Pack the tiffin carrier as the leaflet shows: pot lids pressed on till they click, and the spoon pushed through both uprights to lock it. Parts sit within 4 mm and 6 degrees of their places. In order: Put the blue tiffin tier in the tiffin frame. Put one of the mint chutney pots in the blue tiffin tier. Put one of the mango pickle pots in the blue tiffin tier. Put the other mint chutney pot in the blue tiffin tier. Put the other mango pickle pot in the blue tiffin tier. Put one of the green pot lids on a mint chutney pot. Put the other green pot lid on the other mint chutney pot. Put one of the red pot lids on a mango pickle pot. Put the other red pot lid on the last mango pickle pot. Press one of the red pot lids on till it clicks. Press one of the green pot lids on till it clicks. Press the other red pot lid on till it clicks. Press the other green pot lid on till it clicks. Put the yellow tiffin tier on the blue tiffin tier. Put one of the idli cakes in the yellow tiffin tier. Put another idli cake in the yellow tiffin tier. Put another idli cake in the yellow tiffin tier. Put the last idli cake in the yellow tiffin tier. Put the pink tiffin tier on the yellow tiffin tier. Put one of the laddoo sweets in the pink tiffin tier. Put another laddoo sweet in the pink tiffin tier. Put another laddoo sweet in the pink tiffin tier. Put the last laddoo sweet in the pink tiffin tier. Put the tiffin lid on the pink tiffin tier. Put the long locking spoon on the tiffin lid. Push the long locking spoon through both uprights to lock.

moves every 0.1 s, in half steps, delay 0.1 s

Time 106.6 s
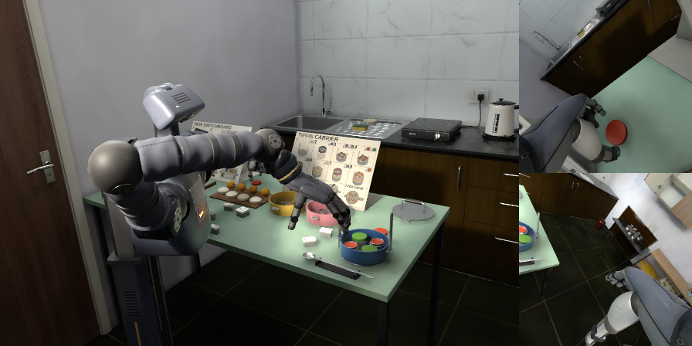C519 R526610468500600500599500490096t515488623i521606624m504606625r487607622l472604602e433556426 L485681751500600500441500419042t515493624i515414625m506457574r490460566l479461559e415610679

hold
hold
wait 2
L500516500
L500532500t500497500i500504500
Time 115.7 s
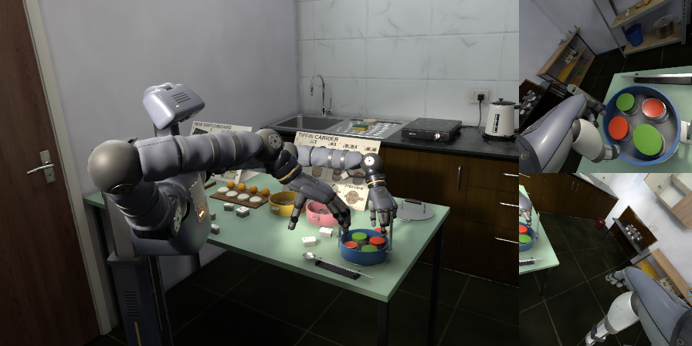C519 R526610468500600500599500490096t515488623i521606624m504606625r487607622l472604602e433555426 L590667571500600500483500599042t515492625i515414626m506457573r490460565l479461559e518616629

L524522571500466500500
L527522570500466500500
L527520570500466500500
L525520569500466500500
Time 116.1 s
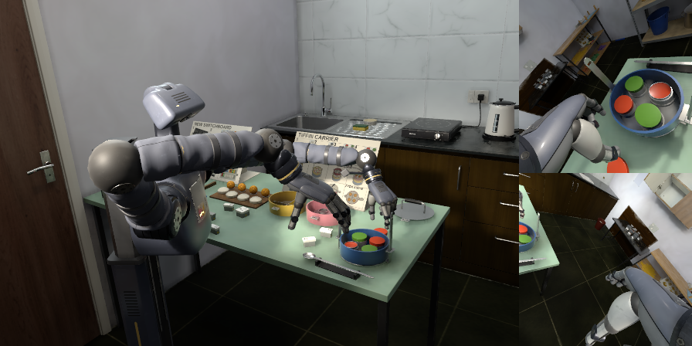C519 R526610468500600500599500490096t515488623i521606624m504606625r487607622l472604602e433555426 L596670587500600500457500590043t515493625i515414626m506457574r490460566l478461560e514617637

L522528566500468500500e491504520
L520534556500472500500
L514536537501482498500
L506536516
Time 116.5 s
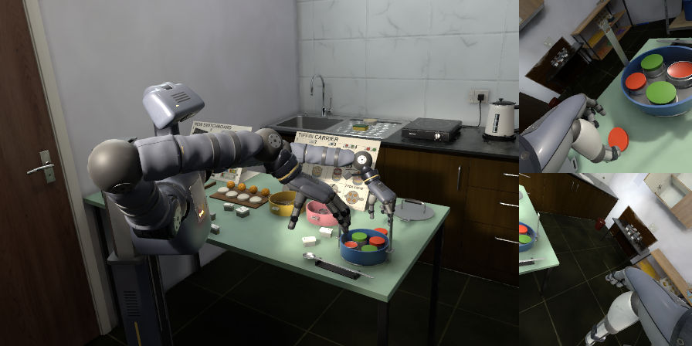C519 R526610468500600500599500490096t515488623i521606624m504606625r487607622l472604602e433555426 L600676599499600500440500580043t515493625i515414626m506457574r490460566l478461560e512618640

L501522503
L499508497500500500500
hold
L500500500
